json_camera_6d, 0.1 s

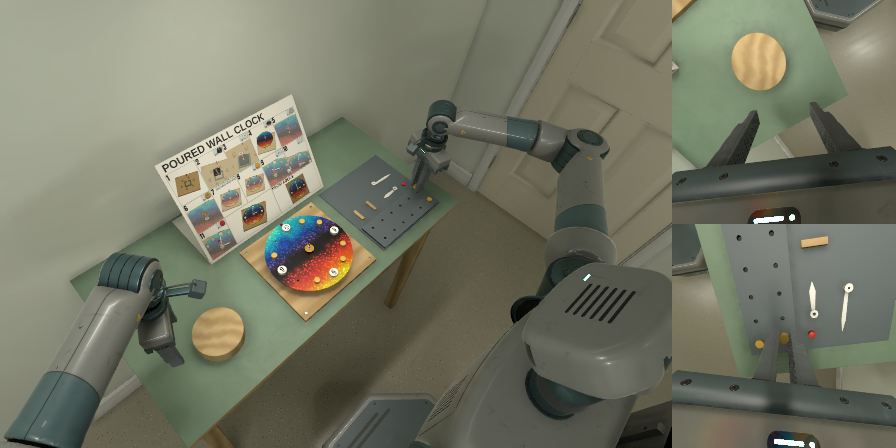R 247 -121 1258, -8 58 81, -49 -73 47, 14. L -325 231 820, -8 58 81, 36 78 -52, 80. Base. Camera 980, 8 -58 -81
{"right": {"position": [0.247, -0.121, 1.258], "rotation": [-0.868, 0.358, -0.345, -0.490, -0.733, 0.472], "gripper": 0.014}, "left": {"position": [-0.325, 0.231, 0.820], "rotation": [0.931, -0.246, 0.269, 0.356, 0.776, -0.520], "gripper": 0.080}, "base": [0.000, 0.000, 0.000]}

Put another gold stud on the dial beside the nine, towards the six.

{"right": {"position": [0.204, -0.093, 1.223], "rotation": [-0.867, 0.360, -0.345, -0.492, -0.729, 0.476], "gripper": 0.007}, "left": {"position": [-0.325, 0.231, 0.820], "rotation": [0.931, -0.247, 0.268, 0.356, 0.777, -0.520], "gripper": 0.080}, "base": [0.000, 0.000, 0.000]}
